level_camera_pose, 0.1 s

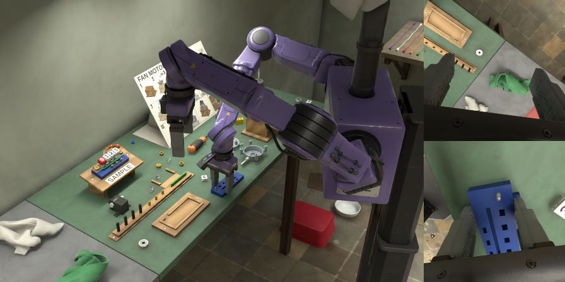R 23 1073 1341, 0 100 0, -81 0 59, 48. L -78 677 1025, 0 100 0, -15 0 -99, 94. Base. Camera 1916, -1 55 83, 100 1 0
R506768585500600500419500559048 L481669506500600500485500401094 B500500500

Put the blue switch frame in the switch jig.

R505763585500600500419500559037
